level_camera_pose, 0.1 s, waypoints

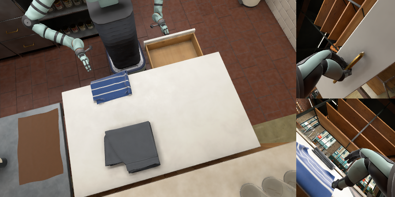R -426 1010 510, 36 58 -73, 26 -81 -52, 66, tips 13 0 104, 18 79 105, 3 79 105. L 114 1195 881, 36 61 -70, -28 79 54, 0, tips 12 -34 103, 17 -40 103, 5 -43 103. Base. Camera 1943, -4 96 28, 100 4 0
R393752377536558427526419448066t500500500i500500500m500500500 L528799470536561430472579554000t500500500i500500500m500500500 B500500500

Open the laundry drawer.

R393753377536558427526419448066t500499501m500501500 L527798473536561430472579554000t505473485i498516491m500505497
